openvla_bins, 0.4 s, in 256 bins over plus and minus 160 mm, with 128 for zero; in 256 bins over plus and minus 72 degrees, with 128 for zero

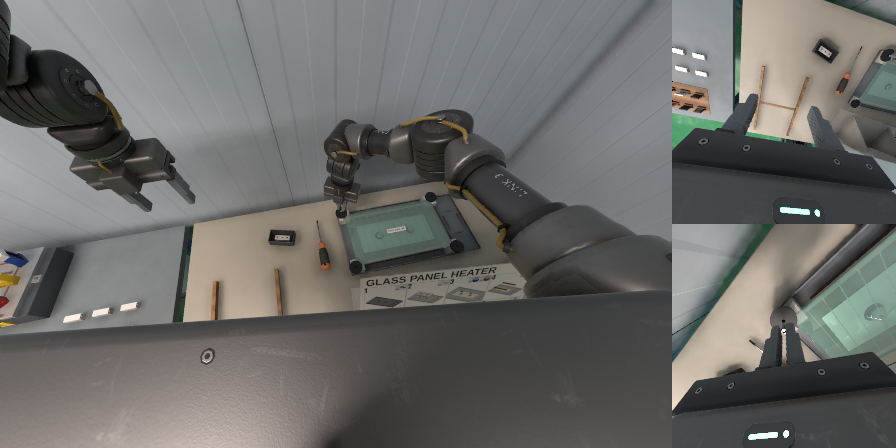R 20 -63 806, 0 50 87, 95 27 -16, 8. L -324 -45 431, 0 50 87, 98 -19 11, 70. Base. Camera 1601, 0 -49 -87

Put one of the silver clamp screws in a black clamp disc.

128 131 134 128 128 128 0 128 128 128 128 128 128 162 128 128 128
